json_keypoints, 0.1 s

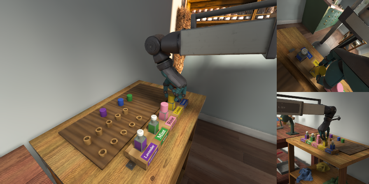R 627 -59 93, 15 2 -99, -98 -12 -15, 26, tips 14 23 122, 25 64 123, 6 65 123, -8 29 65, -17 31 56. Camera 498 428 367, 47 -75 -46, -85 -52 -2
{"arm": {"points": [609.4, -61.5, 212.0, 649.7, -56.8, 96.8, 604.8, -62.1, 89.9], "thumb": [13.9, 23.3, 122.1], "index": [24.5, 63.5, 123.0], "middle": [6.2, 64.5, 123.1], "ring": [-7.6, 28.6, 64.6], "little": [-16.9, 31.3, 56.4]}}

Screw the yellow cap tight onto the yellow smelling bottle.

{"arm": {"points": [609.9, -62.9, 211.1, 650.5, -55.7, 96.0, 604.9, -64.0, 88.9], "thumb": [13.9, 22.8, 122.0], "index": [24.5, 64.5, 123.0], "middle": [6.2, 65.5, 123.1], "ring": [-7.7, 29.0, 63.2], "little": [-16.3, 30.8, 57.7]}}
